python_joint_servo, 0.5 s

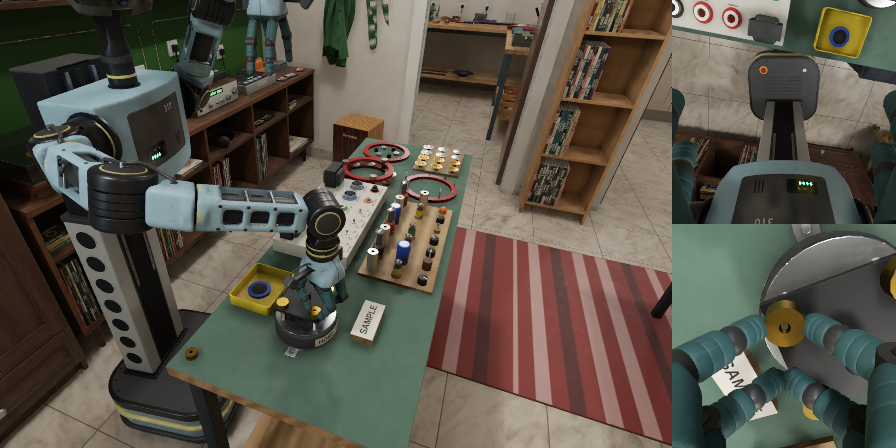R joints 98 37 -111 68 -78 78 59, 581 -263 104, 0 0 -100, -86 51 0, 18, tips 18 -16 130, 19 18 131, -19 6 127, -19 -6 127. L joints 154 -6 -128 47 -18 111 -46, 412 -1 510, 0 0 -100, 0 -100 0, 112, tips 19 66 131, 19 -66 131, -19 -66 131, -19 66 131. Torso joints 674. Base. Camera 702 -811 680, -14 82 -56, 98 19 3
right.servo_j([1.714, 0.648, -1.938, 1.193, -1.359, 1.355, 1.032])
right.gripper.move(0.018)
right.move_thumb(0.018, -0.016, 0.130)
right.move_index(0.019, 0.018, 0.131)
right.move_middle(-0.019, 0.006, 0.127)
right.move_ring(-0.019, -0.006, 0.127)
left.servo_j([2.685, -0.107, -2.225, 0.816, -0.321, 1.939, -0.804])
left.gripper.move(0.112)
left.move_thumb(0.019, 0.066, 0.131)
left.move_index(0.019, -0.066, 0.131)
left.move_middle(-0.019, -0.066, 0.131)
left.move_ring(-0.019, 0.066, 0.131)
torso.move(0.674)
base.move(0.000, 0.000, 0.000)

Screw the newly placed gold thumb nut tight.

right.servo_j([1.742, 0.627, -2.010, 1.115, -1.295, 1.335, 2.052])
right.gripper.move(0.003)
right.move_thumb(0.019, -0.009, 0.128)
right.move_index(0.019, 0.006, 0.127)
right.move_middle(-0.019, 0.003, 0.127)
right.move_ring(-0.019, -0.004, 0.127)
left.servo_j([2.685, -0.107, -2.225, 0.815, -0.321, 1.940, -0.804])
